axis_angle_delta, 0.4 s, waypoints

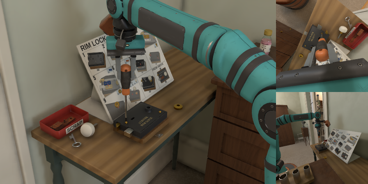R 703 145 231, 0 0 -100, 28 96 0, 31. Base. Camera -200 497 725, 79 -35 -50, -40 -92 1

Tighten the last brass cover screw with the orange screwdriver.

position: 0.0 0.5 0.1; rotation: 0.01 0.00 1.00 59.4; gripper: 0.0
base: 0.0 0.0 0.0
